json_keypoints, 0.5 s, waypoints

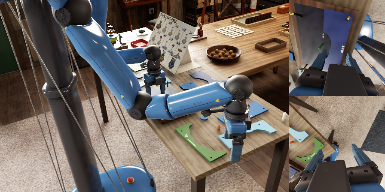R 548 -328 178, 0 0 -100, 0 -100 0, 94. L 281 144 84, 0 0 -100, -88 -48 0, 65. Base. Camera 357 -1011 830, -10 83 -54, 99 6 -8
{"right": {"points": [547.7, -327.8, 298.2, 547.6, -270.8, 178.2, 547.6, -384.8, 178.2]}, "left": {"points": [281.0, 144.2, 204.4, 244.1, 123.5, 84.4, 318.2, 164.1, 84.3]}, "base": [0.0, 0.0, 0.000]}

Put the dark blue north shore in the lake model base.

{"left": {"points": [327.7, 183.8, 227.5, 291.9, 163.8, 107.6, 363.3, 203.3, 107.5]}, "base": [0.0, 0.1, 0.000]}
